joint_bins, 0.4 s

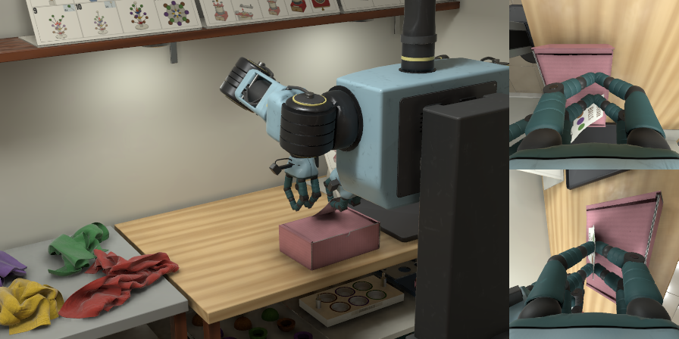R joints 86 25 -120 122 -147 92 112, 436 -107 144, 64 -22 -74, -76 -5 -65, 0, tips 19 -4 130, 19 6 130, -19 4 129, -19 -7 130. L joints 98 -3 -127 70 -67 59 65, 487 -29 131, 0 0 -100, 100 1 0, 0, tips 19 7 128, 19 -4 128, -19 -6 129, -19 5 129. Torso joints 827. Base. Camera -972 952 827, 82 -47 -32, -51 -86 -3

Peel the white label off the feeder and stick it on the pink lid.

118 121 117 122 117 127 140 1 128 128 128 128 128 128 128 128 128 128 128 128 127 128 128 127 128 128 128 0 128 138 133 128 115 137 128 114 137 128 142 137 129 128 128 128
